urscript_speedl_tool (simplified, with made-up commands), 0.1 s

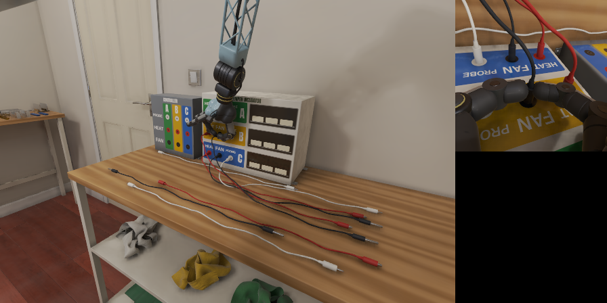R -40 254 909, -17 90 41, -84 -34 41, 4, tips 0 -16 158, 30 124 158, 0 12 159, -30 128 154. Camera 1222, 1 33 94, 100 -3 0

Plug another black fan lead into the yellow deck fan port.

speedl(in_tool([0.009, 0.001, -0.003, 0.00, 0.00, 0.00]), a=5)
rq_move(255)
set_thumb([0.000, -0.060, 0.030])
set_index([0.000, -0.001, 0.011])
set_middle([0.000, 0.080, 0.040])
set_ring([0.000, 0.012, -0.012])
